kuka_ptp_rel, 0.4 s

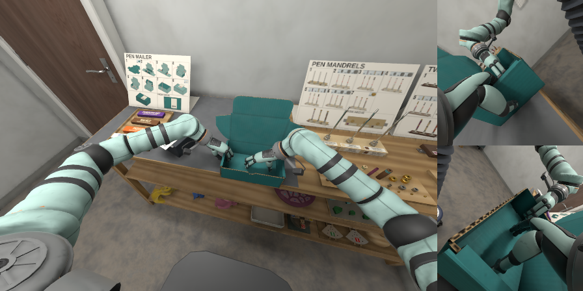R joints 55 34 -44 90 103 -81 -23, 499 -38 853, 9 3 -100, -6 100 3, 79, tips 13 -7 104, 17 85 105, 3 85 106. L joints 58 52 -55 91 126 -63 -39, 497 102 867, 1 -20 -98, -2 98 -20, 3, tips 12 -32 102, 14 -48 104, 3 -49 103. Torso joints 230. Base. Camera 147 22 1354, 65 19 -74, 24 -97 -3

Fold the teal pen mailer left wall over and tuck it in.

R: PTP_REL {A1 0.06, A2 -0.09, A3 0.00, A4 -0.25, A5 0.06, A6 -0.02, A7 -0.13}
R: GRIP(63.6)
L: PTP_REL {A1 2.13, A2 1.60, A3 -3.92, A4 6.79, A5 -16.18, A6 5.62, A7 6.81}
L: GRIP(0.0)
L: SET_thumb({thumb_x -2.3, thumb_y 9.8, thumb_z 7.1})
L: SET_index({index_x 0.1, index_y -5.9, index_z 3.3})
L: SET_middle({middle_x -0.5, middle_y -1.9, middle_z 0.8})
